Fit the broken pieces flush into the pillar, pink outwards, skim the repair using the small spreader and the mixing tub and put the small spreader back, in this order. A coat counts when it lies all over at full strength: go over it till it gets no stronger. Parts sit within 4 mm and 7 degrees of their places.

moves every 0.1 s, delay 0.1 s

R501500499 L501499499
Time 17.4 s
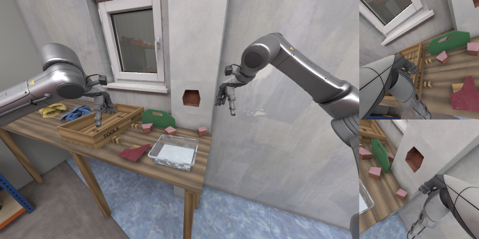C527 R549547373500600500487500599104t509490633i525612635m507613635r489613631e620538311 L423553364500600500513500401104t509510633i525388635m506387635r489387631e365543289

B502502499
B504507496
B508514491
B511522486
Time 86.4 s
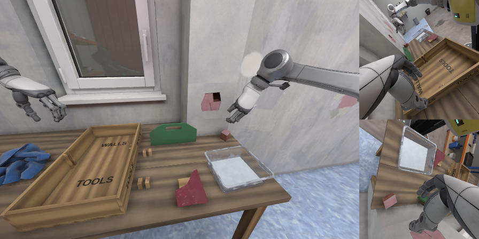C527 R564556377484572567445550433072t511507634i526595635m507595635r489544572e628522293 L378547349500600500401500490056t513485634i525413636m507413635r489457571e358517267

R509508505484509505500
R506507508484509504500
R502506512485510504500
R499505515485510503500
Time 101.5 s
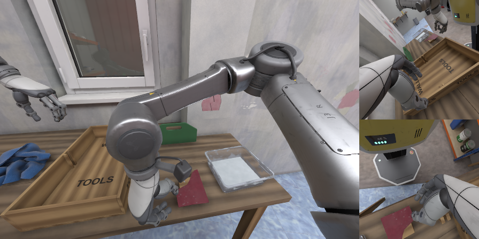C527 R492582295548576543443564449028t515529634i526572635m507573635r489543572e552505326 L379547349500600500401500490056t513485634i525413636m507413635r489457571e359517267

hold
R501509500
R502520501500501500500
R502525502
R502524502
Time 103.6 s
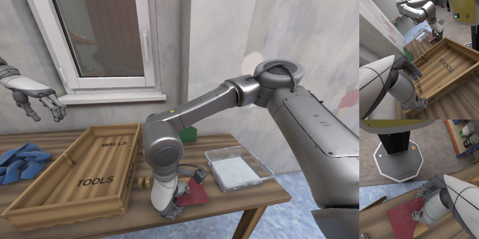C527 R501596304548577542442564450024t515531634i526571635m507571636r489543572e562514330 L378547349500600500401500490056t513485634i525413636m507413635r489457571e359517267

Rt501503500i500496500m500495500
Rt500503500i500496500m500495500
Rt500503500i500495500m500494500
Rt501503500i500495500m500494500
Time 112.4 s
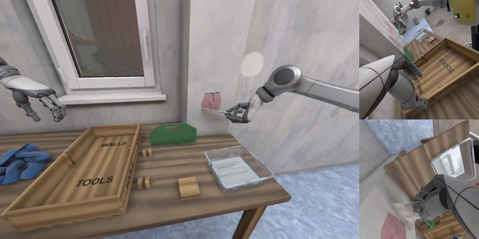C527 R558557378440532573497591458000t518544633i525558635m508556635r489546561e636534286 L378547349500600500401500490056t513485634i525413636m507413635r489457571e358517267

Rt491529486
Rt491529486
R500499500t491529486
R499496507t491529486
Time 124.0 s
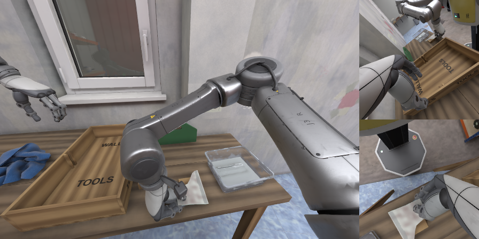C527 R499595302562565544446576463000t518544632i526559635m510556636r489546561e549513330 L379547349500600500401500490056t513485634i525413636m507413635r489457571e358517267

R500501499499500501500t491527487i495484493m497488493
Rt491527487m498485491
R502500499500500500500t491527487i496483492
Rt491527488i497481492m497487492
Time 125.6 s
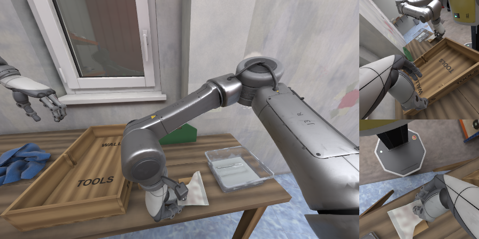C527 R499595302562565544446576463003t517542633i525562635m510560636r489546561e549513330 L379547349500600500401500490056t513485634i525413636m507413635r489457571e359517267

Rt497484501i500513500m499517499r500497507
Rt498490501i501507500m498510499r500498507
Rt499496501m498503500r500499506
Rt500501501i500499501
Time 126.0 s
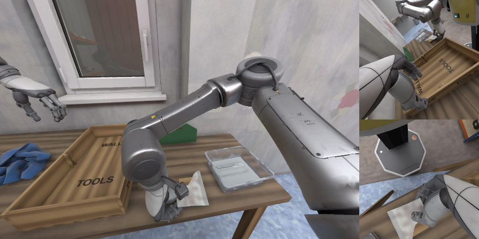C527 R499595302562565544446576463030t515527634i525573635m508573635r489543568e549513330 L379547349500600500401500490056t513485634i525413636m507413635r489457571e359517267

R501501500m499499501
R500503500499500500500t500501500
R495503496
R488501490m499502501
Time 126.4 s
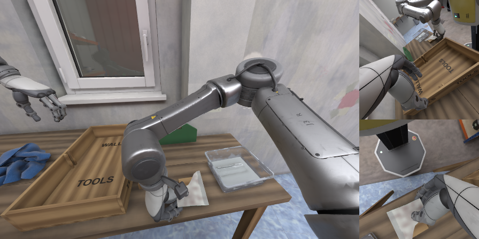C527 R499595302562566543446575462027t515528635i525573636m507569635r489543571e549513330 L378547349500600500401500490056t513485634i525413636m507413635r489457571e359517267

R483496487m499505501
R483490486
R487476489500500501500
R493461492m501500500
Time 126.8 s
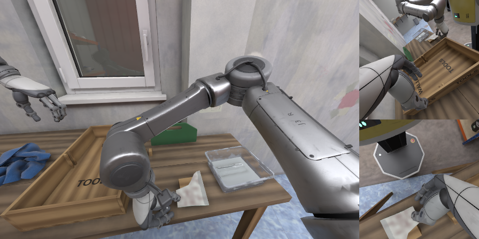C527 R492592297562566543446575462028t515529634i525573636m506573636r489543571e542512329 L378547349500600500401500490056t513485634i525413636m507413635r489457571e359517267

R497451495
R499447498
R500447499
R501449500
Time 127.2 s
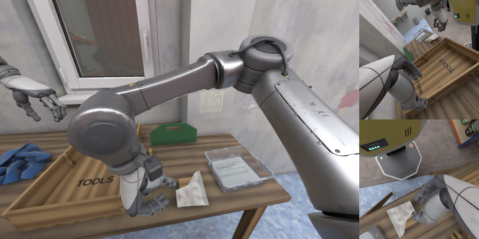C527 R490572296561567543445574462028t515529634i525572636m507573636r489543571e544502324 L379547349500600500401500490056t513485634i525413636m507413635r489457571e359517267

R502457500
R502468499
R502481499
R501492500
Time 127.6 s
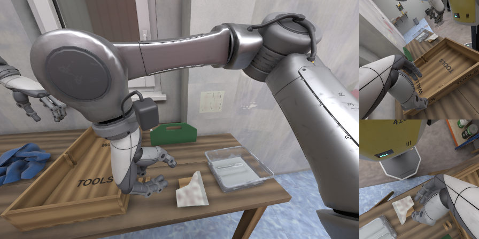C527 R490556296561567543445574462028t515529634i525572636m507573636r489543571e549495319 L379547349500600500401500490056t513485634i525413636m507413635r489457571e359517267

hold
hold
hold
hold
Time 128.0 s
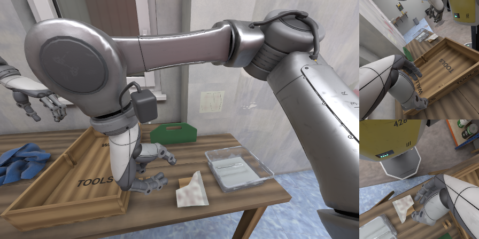C527 R490555296561566543446575462028t515529634i525572636m507573636r489543571e549494319 L379547349500600500401500490056t513485634i525413636m507413635r489457571e359517267

hold
R502500499
hold
hold
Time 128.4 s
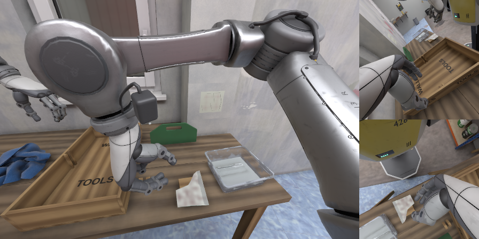C527 R490555296561566543446575462028t515529634i525572636m507573636r489543571e549494319 L379547349500600500401500490056t513485634i525413636m507413635r489457571e359517267

hold
hold
hold
hold
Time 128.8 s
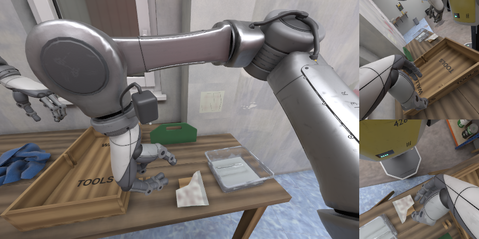C527 R490555296561566543446575462028t515529634i525572636m507573636r489543571e549494319 L379547349500600500401500490056t513485634i525413636m507413635r489457571e359517267

hold
hold
hold
hold
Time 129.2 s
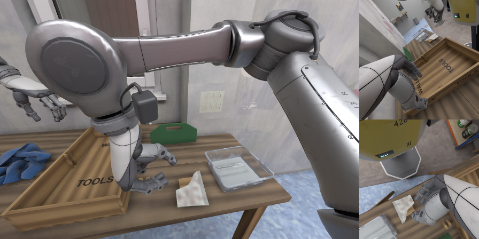C527 R490555296561566543446575462028t515529634i525572636m507573636r489543571e549494319 L379547349500600500401500490056t513485634i525413636m507413635r489457571e359517267

hold
hold
hold
hold
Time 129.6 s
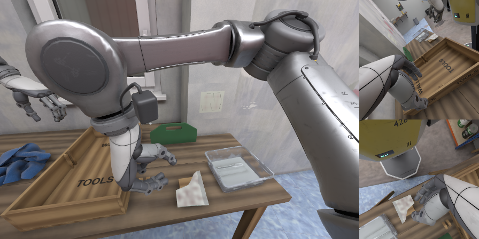C527 R490555296561566543446575462028t515529634i525572636m507573636r489543571e549494319 L379547349500600500401500490056t513485634i525413636m507413635r489457571e359517267

hold
hold
hold
hold
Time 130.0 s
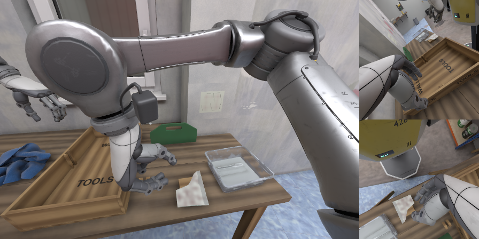C527 R490555296561566543446575462028t515529634i525572636m507573636r489543571e549494319 L379547349500600500401500490056t513485634i525413636m507413635r489457571e359517267

done
